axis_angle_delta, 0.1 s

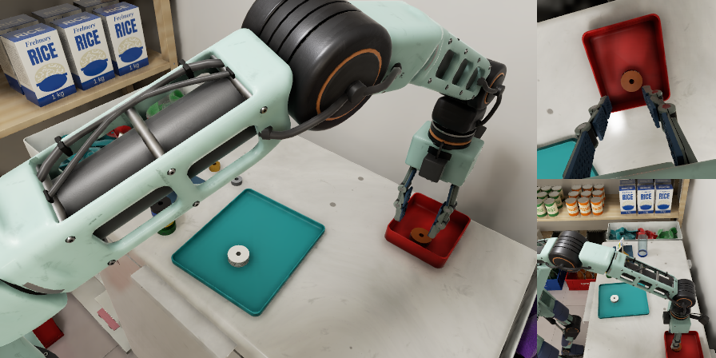R 675 -161 71, 1 -1 -100, 4 -100 1, 54. Base. Camera 97 -269 605, 58 48 -66, 65 -76 3

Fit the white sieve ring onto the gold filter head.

position: -4.0 3.3 1.2; rotation: 0.03 0.05 1.00 4.0
base: 0.0 0.0 0.0
